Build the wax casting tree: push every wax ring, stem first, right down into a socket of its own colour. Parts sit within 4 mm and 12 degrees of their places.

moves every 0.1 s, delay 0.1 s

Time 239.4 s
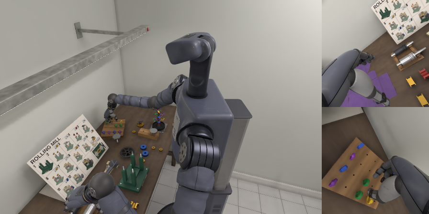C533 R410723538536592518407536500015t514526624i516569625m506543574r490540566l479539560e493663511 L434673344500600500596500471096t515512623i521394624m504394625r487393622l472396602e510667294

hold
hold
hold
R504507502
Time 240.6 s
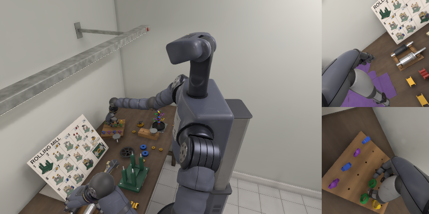C533 R412733539536592516407537499015t514526624i516569625m506543574r490540566l479539560e490663508 L435673344500600500596500471096t515512623i521394624m504394625r487393622l472396602e510667294

hold
Rt501504500i500496500
hold
Ri500496500
Rt500504500i500496500
Ri500495500
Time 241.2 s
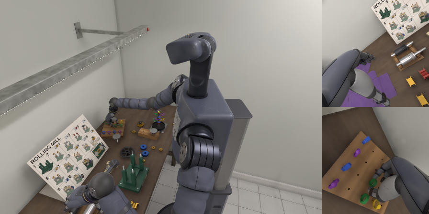C533 R412733539536592516407537499010t515529624i516566625m506543574r490540566l479539560e490663508 L435673344500600500596500471096t515512623i521394624m504394625r487393622l472396602e510667294

Rt500501499i500498499
Rt500504498i500495498m500500497r500501498l500500498
Rr500500497l500500497
R501496500t501506499i501495499m500500497
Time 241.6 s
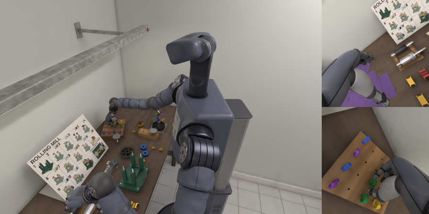C533 R412733539536592516407537499009t515530624i515564625m506544574r490540565l479539559e490663508 L435673344500600500596500471096t515512623i521394624m504394625r487393622l472396602e510667294

R501490500i501495499m500500497r500500497l501500497
R502482501500500498500m500500497r500500497
R505475502499501496500t500505499m500500497l500501498
R511472504498503496500m500500497r499501498
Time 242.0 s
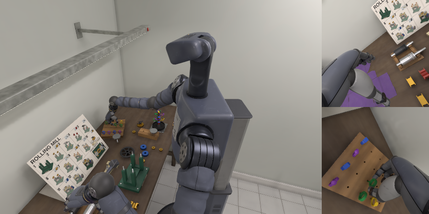C533 R413729539537591517407538499009t515530624i516564625m506544570r491540561l479539556e491663509 L435673344500600500596500471096t515512623i521394624m504394625r487393622l472396602e510667294

R521473508497504495500
R531476510496504494500
R537479512496504493500
R540484513496504492500r500501499l500501499
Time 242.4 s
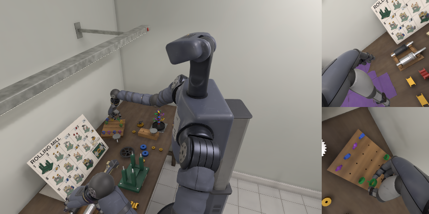C533 R421717542544589511410544502009t515530624i516564625m506544567r490541560l479540554e497661515 L434673344500600500596500471096t515512623i521394624m504394625r487393622l472396602e510667294

R543488513496505491500
R546493513495506490500
R549497513494507489500
R551500512493507488500
